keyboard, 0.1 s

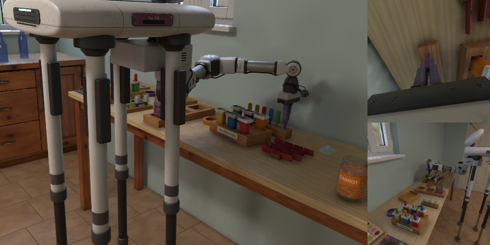R 482 453 1518, -1 100 0, -74 0 -67, 6. Base. Camera 1407, 1 31 95, 100 -4 0

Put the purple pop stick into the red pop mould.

> r7 x6
